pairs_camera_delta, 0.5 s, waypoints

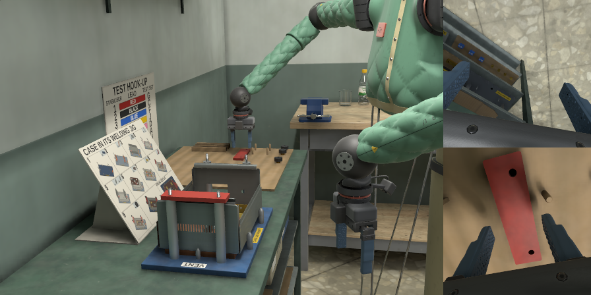R 87 -11 2194, 4 97 24, 97 2 -25, 59. L 271 220 1049, 4 97 24, 18 23 -96, 110. Base. Camera 583, -4 -97 -24

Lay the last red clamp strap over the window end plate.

R: position x=+1 y=+32 z=+6 rotation rx=+0.2 ry=-0.1 rz=+0.0 | L: position x=+0 y=+0 z=+0 rotation rx=+0.1 ry=+0.0 rz=+0.0 | base forward=+0 left=+0 turn_left=+0.0
